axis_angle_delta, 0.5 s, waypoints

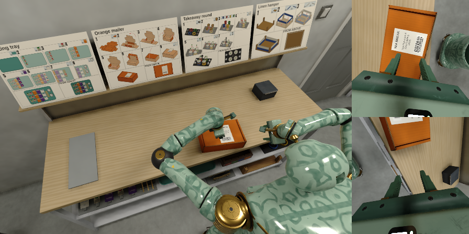R 464 -112 168, 50 -1 -87, 86 -2 50, 50. L 528 108 141, 18 -34 -92, -98 4 -20, 51. Base. Camera 11 435 1007, 60 -10 -79, -18 -98 -1

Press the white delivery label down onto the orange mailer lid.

right position: 0.0 0.0 0.0
left position: -0.2 9.3 4.6; rotation: 0.58 0.72 -0.38 0.3
base: 0.0 0.0 0.0
